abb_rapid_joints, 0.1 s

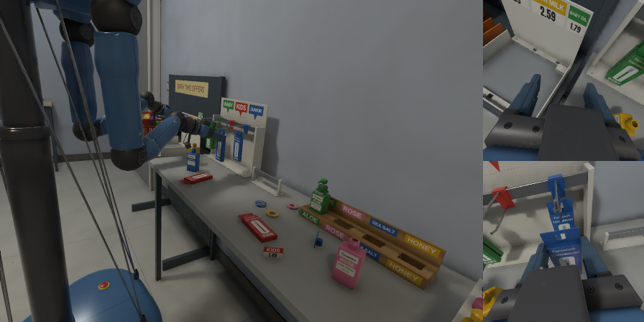R joints -35 -2 111 -49 -57 49, 566 -52 195, 93 -13 -33, -13 -99 0, 55. L joints 15 -6 127 0 -66 0, 539 339 200, 79 21 -57, 26 -97 0, 74. Torso joints 718. Base. Camera -146 -933 421, 68 68 -28, 73 -68 10
T_ROB_R: MoveAbsJ [-34.6,-1.7,111.3,-49.1,-57.0,48.9], vmax, fine, tool0;
T_ROB_R: g_MoveTo 55.2;
T_ROB_L: MoveAbsJ [15.0,-5.7,126.6,-0.2,-65.9,0.1], vmax, fine, tool0;
T_ROB_L: g_MoveTo 73.9;
Set_torso [717.7];
Set_base [0.0,0.0,0.0];

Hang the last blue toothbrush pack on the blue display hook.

T_ROB_R: MoveAbsJ [-34.0,-1.3,110.8,-48.7,-56.6,48.6], vmax, fine, tool0;
T_ROB_R: g_MoveTo 52.0;
Set_base [0.0,-0.1,0.0];
